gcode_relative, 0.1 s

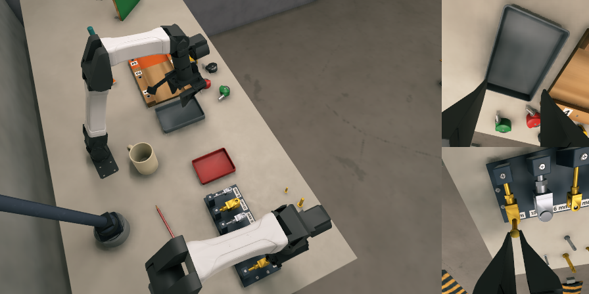R 350 -335 927, 10 0 -100, 12 99 1, 13. L 398 292 931, 2 0 -100, -4 100 0, 75. Camera 178 -439 1779, 24 47 -85, 85 -52 -4

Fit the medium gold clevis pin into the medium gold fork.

T1 G91 G1 X0.0 Y0.0 Z-5.5 A0.0 B0.0 C0.0 S10.7
